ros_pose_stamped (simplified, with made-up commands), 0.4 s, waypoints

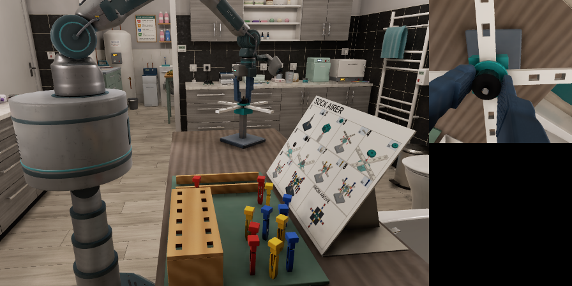R 695 22 195, 0 0 -100, 100 -5 0, 34. Base. Camera -20 -1060 413, 43 85 -31, 89 -46 -1
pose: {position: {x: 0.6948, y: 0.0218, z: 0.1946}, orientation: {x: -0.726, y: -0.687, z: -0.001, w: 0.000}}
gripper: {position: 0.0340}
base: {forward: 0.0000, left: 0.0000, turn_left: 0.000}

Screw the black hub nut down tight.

pose: {position: {x: 0.6878, y: 0.0081, z: 0.1952}, orientation: {x: -0.951, y: -0.309, z: -0.002, w: -0.002}}
gripper: {position: 0.0243}
base: {forward: -0.0001, left: 0.0000, turn_left: 0.000}
